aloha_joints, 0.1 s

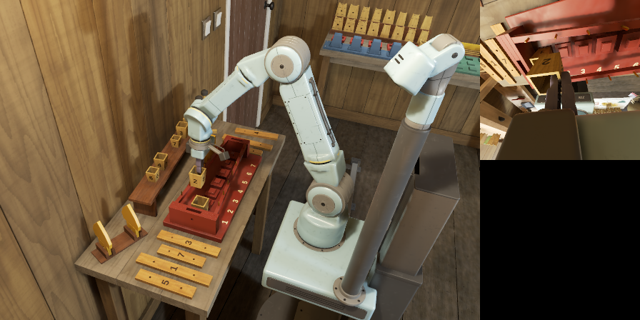R joints 8 22 8 119 -10 47 -17, 480 1 177, 0 7 -100, 4 -100 -7, 3. Torso joints 517. Base. Camera 59 870 979, 24 -75 -62, -94 -35 5
[0.146, 0.377, 0.140, 2.070, -0.177, 0.816, -0.295, 0.04, 0.517, 0.000, 0.000, 0.000]

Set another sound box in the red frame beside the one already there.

[0.170, 0.408, 0.135, 2.165, -0.136, 0.673, -0.288, 0.00, 0.517, 0.000, 0.000, 0.000]
